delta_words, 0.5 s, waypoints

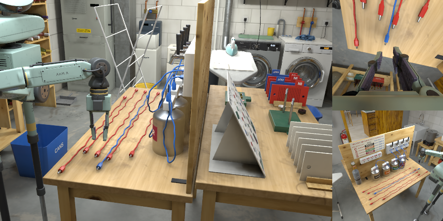R -228 515 1069, 0 99 -16, 100 1 9, 27. Base. Camera 1458, 1 36 93, 100 -3 0

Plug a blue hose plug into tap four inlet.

R left 4 down 24 near 4 tipnear 3 cw 14 B500500500
